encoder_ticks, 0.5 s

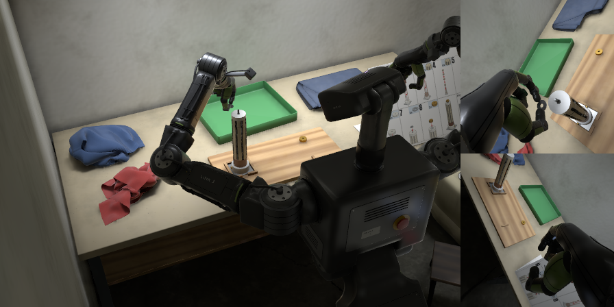R joints 122 83 -71 117 115 -95 10, 319 -316 330, 0 0 -100, 83 56 0, 18, tips 17 23 107, 17 70 108, 7 43 74, -10 40 66, -22 39 59. L joints 89 39 -56 93 78 -88 18, 540 154 263, 0 0 -100, -85 53 0, 6, tips 19 -30 108, 22 -58 110, 7 -45 63, -10 -43 56, -22 -42 51. Torso joints 331. Base. Camera -787 631 1180, 74 -27 -62, -37 -93 -4
3434,2994,1245,3384,3356,964,2164,18,17,23,107,17,70,108,7,43,74,-10,40,66,-22,39,59,3064,2493,1410,3101,2936,1041,2251,6,19,-30,108,22,-58,110,7,-45,63,-10,-43,56,-22,-42,51,331,0,0,2048

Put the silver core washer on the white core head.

3434,2994,1245,3384,3356,964,2164,18,17,23,107,17,70,108,7,43,74,-10,40,66,-21,39,59,3060,2479,1405,3133,2925,1039,2294,0,18,-38,102,21,-44,101,7,-45,64,-10,-43,55,-21,-42,51,331,0,0,2048
